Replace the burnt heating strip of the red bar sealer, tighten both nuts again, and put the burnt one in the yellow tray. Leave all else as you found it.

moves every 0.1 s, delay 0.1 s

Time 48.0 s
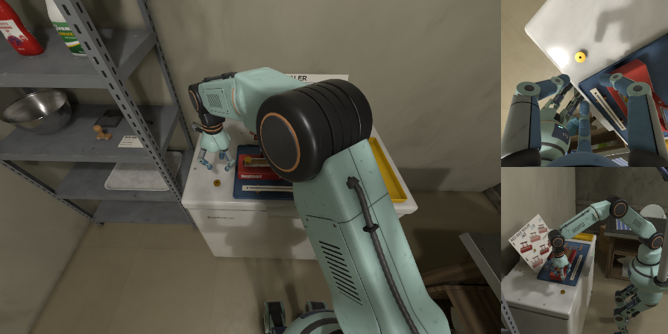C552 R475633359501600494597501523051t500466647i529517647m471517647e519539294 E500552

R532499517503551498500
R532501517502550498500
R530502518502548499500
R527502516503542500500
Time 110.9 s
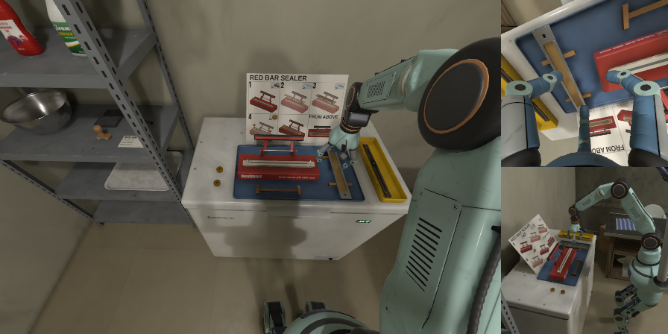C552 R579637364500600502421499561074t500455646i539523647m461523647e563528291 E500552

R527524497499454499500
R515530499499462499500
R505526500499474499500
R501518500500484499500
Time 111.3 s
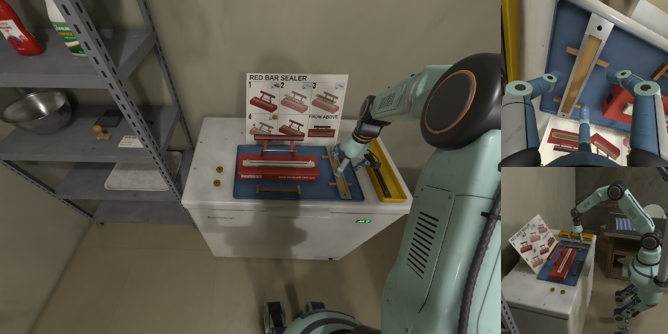C552 R587648364500600500400500508074t500455646i539523647m461523647e568533296 E500552

R500509500
R500502500500498500500
R500500500
hold
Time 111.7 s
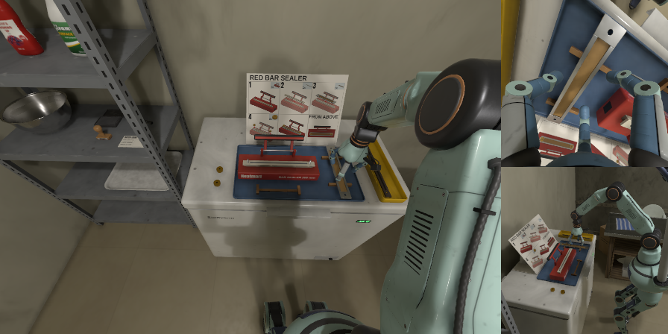C552 R587650364500600500400500502074t500455646i539523647m461523647e568534297 E500552

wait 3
R500506506
R501512513
R501517517500501500500
R500518518
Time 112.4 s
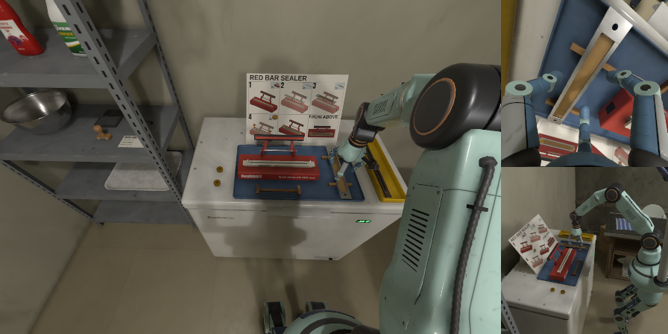C552 R587654367500600500400500502074t500455646i539523647m461523647e569539302 E500552

R500516513
R500512507
R500507502
hold
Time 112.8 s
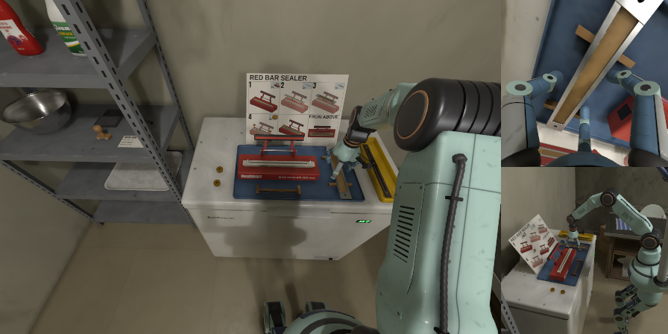C552 R587660372500600500400500503074t500455646i539523647m461523647e569544306 E500552

R500500500
hold
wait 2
Rt500506500i496497500m504497500
hold
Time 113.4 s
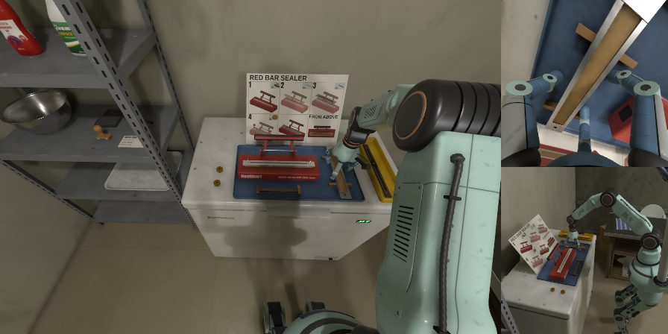C552 R587660372500600500400500503073t500456647i539522647m461522647e569544306 E500552

Rt500506500i496497500m504497500
Rt500506500i496498500m504498500
Rt500506500i496498500m505498500
Rt500506500i496498500m505498500
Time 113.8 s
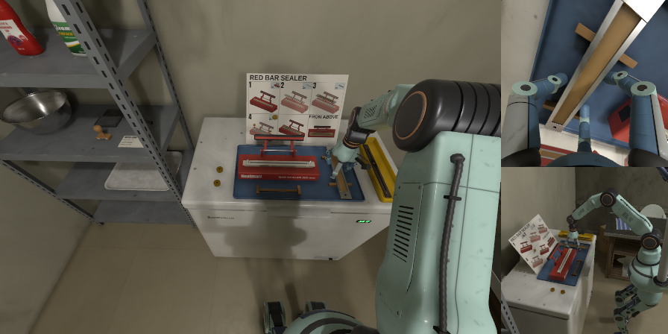C552 R587660372500600500400500503060t500464647i534520647m466520647e569544306 E500552

Ri496497500m504497500
Rt500504500i496497500m504496500
Rt500506500
Rt500507499i498497500
Rt500508498i499497500m501497500
Ri500497500
R500499500t500508497m500497499
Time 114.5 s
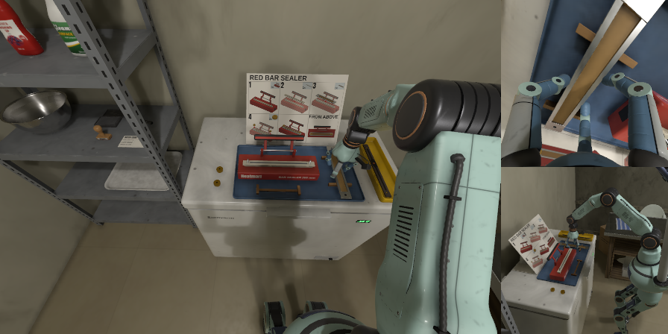C552 R587660372500600500400500503055t500467647i531519648m469519648e569544306 E500552

R500493500
R499484499
R499472498500501500500
R497463498500504500500
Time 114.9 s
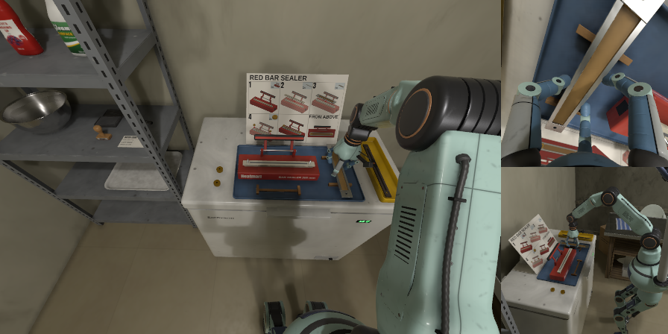C552 R587654372500600500400500503055t500468647i532520648m468520647e568540303 E500552

R489460498500510500500
R478461498500518500500
R465473498500529500500
R454488499500537501500
